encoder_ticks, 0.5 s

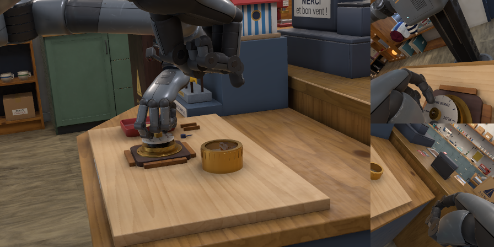R joints 59 87 -28 109 -87 74 -161, 517 -194 1084, 8 3 -100, 92 37 8, 0, tips 35 77 95, 30 110 120, 6 40 65, -13 38 60. L joints 88 68 -86 76 139 -97 -107, 552 279 903, -1 0 -100, 67 74 0, 15, tips 17 -24 108, 26 -68 109, 6 -44 74, -13 -40 66. Torso joints 538. Camera 383 -698 1195, 22 94 -26, 97 -24 -7
2724,3043,1731,3293,1061,2889,212,0,35,77,95,30,110,120,6,40,65,-13,38,60,3047,2822,1075,2914,3629,948,835,15,17,-24,108,26,-68,109,6,-44,74,-13,-40,66,538

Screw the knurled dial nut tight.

2724,3043,1731,3293,1060,2890,212,0,35,77,95,30,110,120,6,40,65,-13,37,60,3092,3056,985,3192,3603,1399,1393,15,17,-24,108,26,-68,109,6,-44,75,-13,-40,66,538
